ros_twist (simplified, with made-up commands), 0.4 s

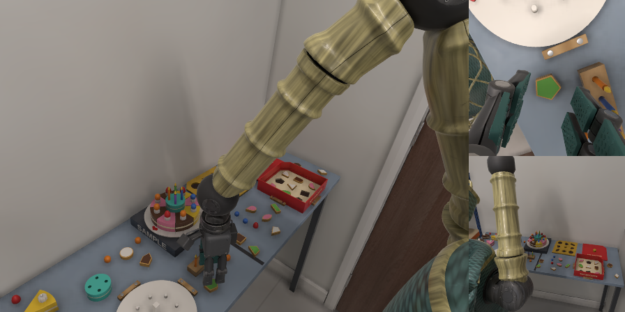R 541 8 77, 0 0 -100, 82 -58 0, 46. Base. Camera 225 387 714, 51 -67 -53, -75 -65 10

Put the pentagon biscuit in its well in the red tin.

twist: {linear: {x: 0.000, y: 0.000, z: -0.063}, angular: {x: 0.00, y: 0.00, z: 0.00}}
gripper: {position: 0.046}
cmd_vel: {linear: {x: 0.000, y: 0.000}, angular: {z: 0.000}}
